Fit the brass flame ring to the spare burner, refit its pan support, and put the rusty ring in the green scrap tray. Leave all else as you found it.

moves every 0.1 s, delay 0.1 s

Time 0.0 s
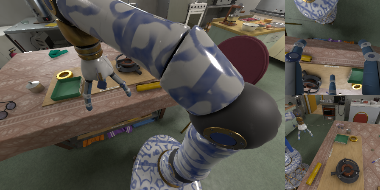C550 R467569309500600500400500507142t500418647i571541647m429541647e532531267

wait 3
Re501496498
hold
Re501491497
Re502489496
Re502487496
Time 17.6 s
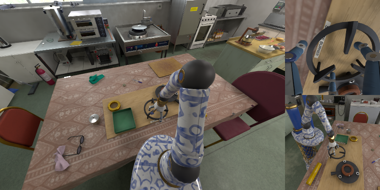C550 R533680351496599510476489597133t500420645i563536647m438536647e541546306

Rt500503501m498501500
hold
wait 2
R500491500
R500482500t500503500i498499500m502499500
R502473503500499500500t500504501i495497502m505497502
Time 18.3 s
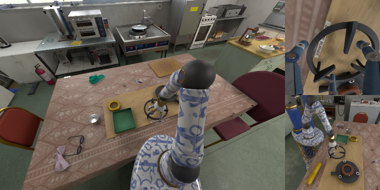C550 R533678351496599510476489597138t500423647i566538647m433539647e541545305

R504468508500498500500t500502500i499499500m501499500
R511476523499494499500t500503501i495497501m504497501
R519489539498491498500t500507501i490494502m510494502
R523498548498489498500t500499500i499500500m501500500
R524501548498489499500t500497499i504503499m496502499
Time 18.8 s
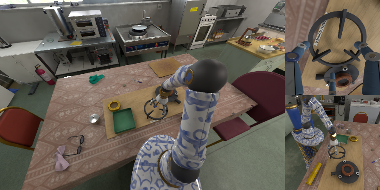C550 R537666360497600509468491594124t500429648i560534648m439535648e545543302

R524501547498489499500i507504498m494504498
R524502548499489498500
R523502548499488498500
R523502547499488498500
R522503547499489498500
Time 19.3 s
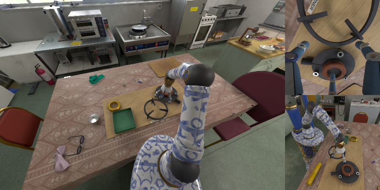C550 R550667386498600503448496586132t500426647i564537647m436537647e552558318

R522505546499489498500
R519507541499490499500
R516508535500492499500
R512507526501494499500
R507505517501496499500
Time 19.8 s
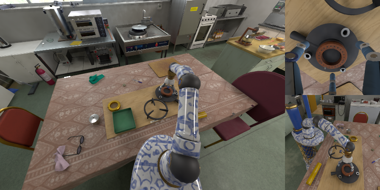C550 R562670410499600500432500574133t500425647i564537647m436537647e557585334

R503502509
R501500503
R500500500500500500500
hold
R500500500
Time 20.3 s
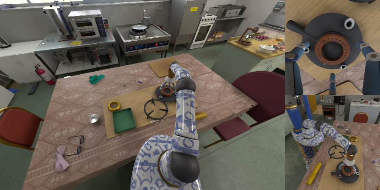C550 R564671414500600500431500572133t500425647i564537647m436537647e557589336

hold
hold
hold
R501506501
R502513501500499500500
R502517501
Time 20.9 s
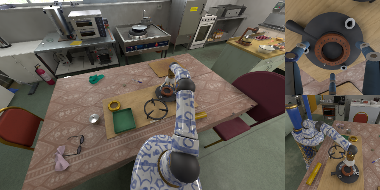C550 R564674414499600500430500572133t500425647i564537647m436537647e557591336

R501518501
R500517500
R500513500
R500507500
hold
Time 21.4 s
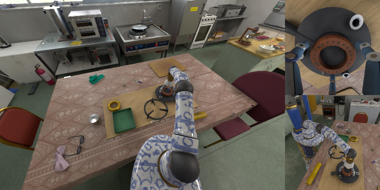C550 R564681414499600500430500571133t500425647i564537647m436537647e557594337

hold
Rt500504500i498499500m502499500
Rt500506500i496498500m504498500
Ri496498500m504498500
Ri496498500m503498500
Rt500501500i496498500m503498500
Rt500501500i496498500m503498500
Rt500502500i496498500m504498500
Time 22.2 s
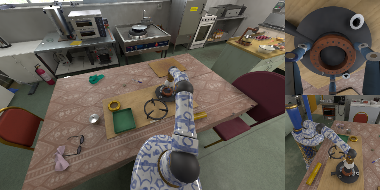C550 R564681414499600500430500571120t500432647i559534647m441534647e557595337

Rt500503500i501500500m499500500
Rt500503500
Rt500501500
Rt500507501i487493501m513493501
Rt500517501i474485500m526485500
R500499500t500526499i465480497m535480497
R500493500t500525499
R500487500
R500480500
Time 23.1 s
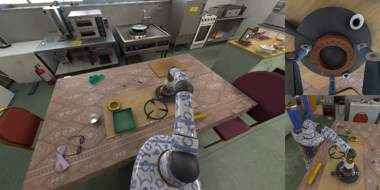C550 R564681414500600500430500571113t500436647i557532647m444532647e557594337

R500477499
R500478499
R500483500
R500490500
hold
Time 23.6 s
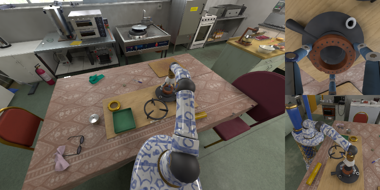C550 R564671414500600500430500571113t500436647i557532647m444532647e557590336

hold
hold
R492496498500499500500
R483494496500498500500
R473493493500496500500
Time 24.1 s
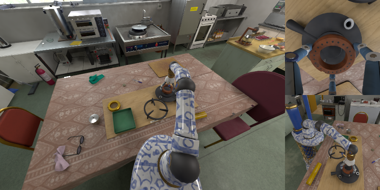C550 R562670414500600500429500571113t500436647i557532647m444532647e556589335

R465492491500494500500
R456492489500493500500
R450492488500493500500
R448494487500492500500
R448496487500492500500
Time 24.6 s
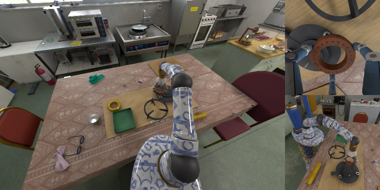C550 R537668408500600500420500561113t500436647i557532647m444532647e545577332

R448497487500492500500
R447497487500492500500
R447497488500492501500
R448498487499492501500
R449502487499493500500
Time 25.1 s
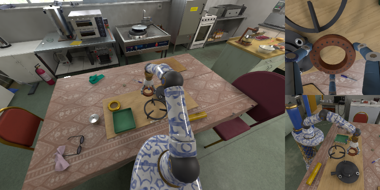C550 R511667402500600500413500549113t500436647i557532647m444532647e535573330

R450507488500493500500
R454518489500493500500
R461528490500494501500i467480497m532481497
R469532492500495501500
R477530494501496500500
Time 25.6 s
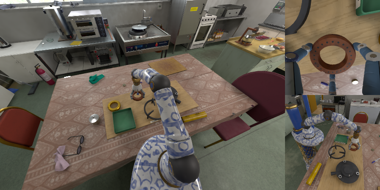C550 R486679395500600500407500537113t500436647i557532647m444532647e520581331

R487525497
R496520499
R500513500500500501500
R501510499t500518500i474485499m525486499
R500505500t500506501i491495501m508495501
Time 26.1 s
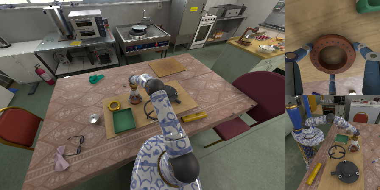C550 R482690395500600500407500536113t500436647i557532647m444532647e517588333

Rt500499500i501500500m499500500
Rt500499500i501501500m499501500
Rt500499500i501501500m499501500
Rt500498500i501501500m499501500
Rt500494500i504503500m495503500
Rt500491500i508505500m492505500
Ri506504500m494504500
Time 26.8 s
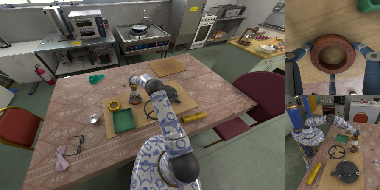C550 R482691395500600500407500536121t500431647i560534647m440534647e517588333

Ri503502500
hold
hold
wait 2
R500491500
R499481499t500502500i498500500m501499500
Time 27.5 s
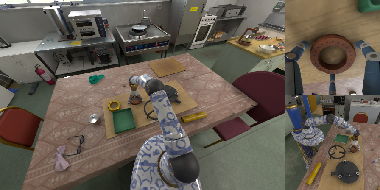C550 R482691395500600500407500536136t500424647i566538647m434538647e517588333

R492474496500498500500t500504500i495497501m505498501
R481473492500496500500t500501500i499500500m501500500
R465482487500494500500t500502500i496498501m503498501
R454493482500492500500t500499499i501501499m499501499
R449499481500491500500
